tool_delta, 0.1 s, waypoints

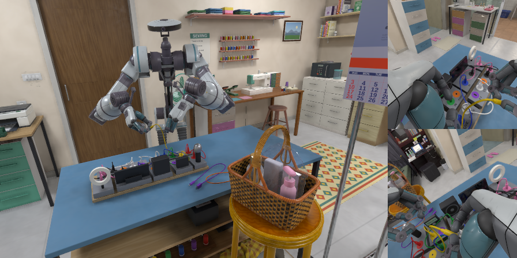R -241 387 1051, 80 60 2, -14 23 -96, 0, tips 25 45 133, 27 69 135, 9 56 79. L -141 378 1011, -44 87 21, 22 -13 97, 9, tips 24 -37 133, 26 -79 136, 8 -55 93. Base. Camera 576, -2 35 94, 100 4 0

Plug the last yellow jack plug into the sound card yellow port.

R501499500t500504499i501493496m500500501 L565518505497530490501t500500500i500500500m500500500 B499501500
